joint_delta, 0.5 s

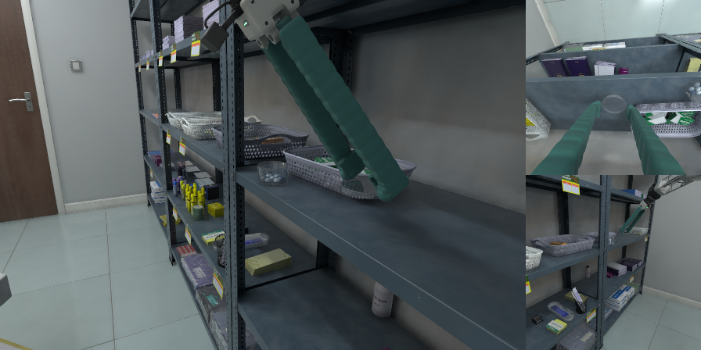R joints -3 30 71 26 48 -44, 1176 184 511, 51 35 -79, -57 82 0, 81. Torso joints 192. Camera 1171 -335 644, -30 91 -27, 95 32 1

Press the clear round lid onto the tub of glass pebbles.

R454415624511431515495
